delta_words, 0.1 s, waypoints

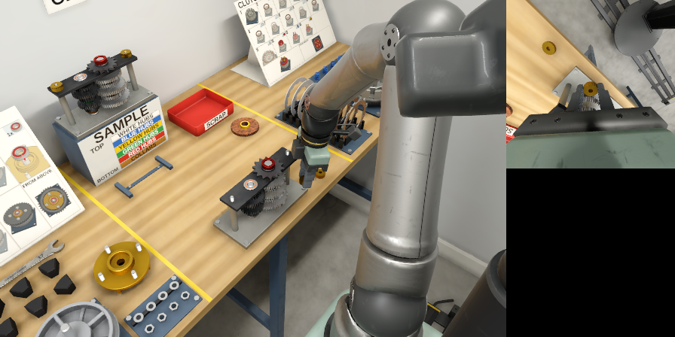R 103 727 708, -12 99 -2, 15 0 -99, 26. Base. Camera 816, -2 70 72, 100 3 0

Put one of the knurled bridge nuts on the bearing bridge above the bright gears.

R up 20 ccw 25 close 11 B500500500
